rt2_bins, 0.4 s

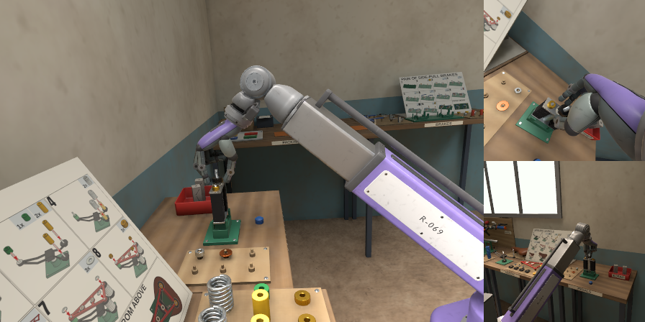R 553 -304 966, 0 0 -100, 96 -29 0, 28, tips 15 26 122, 24 69 123, 6 69 122, -9 30 76, -18 31 67. Base. Camera 632 365 1181, -20 -94 -26, -97 23 -9

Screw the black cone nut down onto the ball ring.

0 110 116 128 128 128 128 178 128 128 128 128 128 128 129 128 128 128 128 129 128 129 129 128 128 128
